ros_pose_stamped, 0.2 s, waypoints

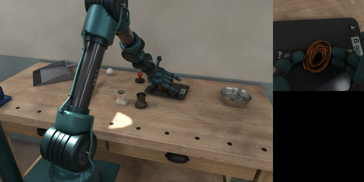R 642 -206 36, 57 -38 -73, -30 -92 24, 49, tips 0 -36 135, 35 80 144, 12 30 132, -12 32 133, -35 81 144. Camera -395 -315 562, 85 22 -48, 25 -97 0
pose: {position: {x: 0.6415, y: -0.2058, z: 0.0363}, orientation: {x: 0.923, y: -0.104, z: 0.330, w: 0.169}}
gripper: {position: 0.0488}
thumb: {thumb_x: 0.0000, thumb_y: -0.0360, thumb_z: 0.1352}
index: {index_x: 0.0345, index_y: 0.0799, index_z: 0.1444}
middle: {middle_x: 0.0115, middle_y: 0.0296, middle_z: 0.1317}
ring: {ring_x: -0.0115, ring_y: 0.0325, ring_z: 0.1331}
little: {little_x: -0.0345, little_y: 0.0814, little_z: 0.1441}

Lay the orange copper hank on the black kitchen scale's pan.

pose: {position: {x: 0.6416, y: -0.2057, z: 0.0343}, orientation: {x: 0.923, y: -0.104, z: 0.329, w: 0.170}}
gripper: {position: 0.0671}
thumb: {thumb_x: 0.0000, thumb_y: -0.0451, thumb_z: 0.1435}
index: {index_x: 0.0345, index_y: 0.0958, index_z: 0.1351}
middle: {middle_x: 0.0115, middle_y: 0.0400, middle_z: 0.1413}
ring: {ring_x: -0.0115, ring_y: 0.0401, ring_z: 0.1410}
little: {little_x: -0.0345, little_y: 0.0939, little_z: 0.1363}
